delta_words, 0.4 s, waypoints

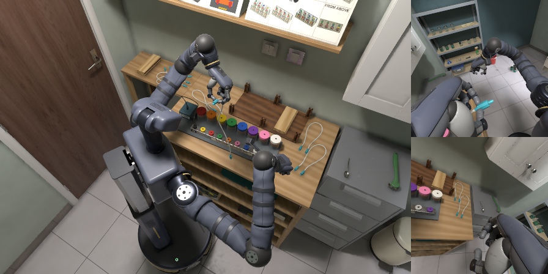R 256 977 523, 0 100 0, 86 0 51, 11, tips 17 29 106, 18 65 108, 7 44 75, -10 40 66, -21 39 60. L 24 780 718, -21 90 -37, -87 0 49, 2, tips 18 -34 106, 18 -57 108, 6 -45 62, -10 -43 56, -22 -42 51. Base. Camera 2204, -2 81 58, 100 3 0

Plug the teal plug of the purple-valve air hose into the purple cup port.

R near 1 open 1t500500500i500500500m500500500r500500500l500500500 L left 4 up 1 away 4 tipaway 0 close 2t501493496i501508496m500501501r500500500l501501500 B500500500
